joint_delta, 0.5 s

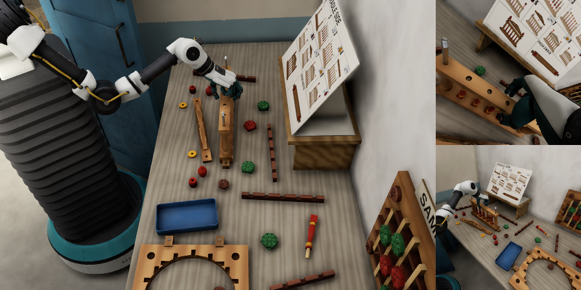R joints 25 18 84 -2 -78 32, 549 -413 164, 0 0 -100, 82 -57 0, 47, tips 15 16 124, 23 77 126, 7 78 125, -10 40 66, -22 39 60. Torso joints 448. Base. Camera 13 -1303 1024, 33 60 -73, 84 -54 -6

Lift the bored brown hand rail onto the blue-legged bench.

R500500500500500500481t500509500i500487500m500490500r500500500l500500500
